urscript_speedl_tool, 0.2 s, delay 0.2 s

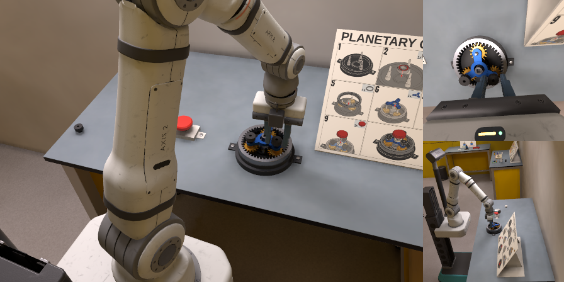R 111 631 639, 0 100 0, 95 0 -30, 31. Camera 710, -5 70 71, 100 7 0

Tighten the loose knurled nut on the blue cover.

speedl(in_tool([-0.003, -0.003, -0.001, -0.01, -0.01, -2.05]), a=5)
rq_move(184)
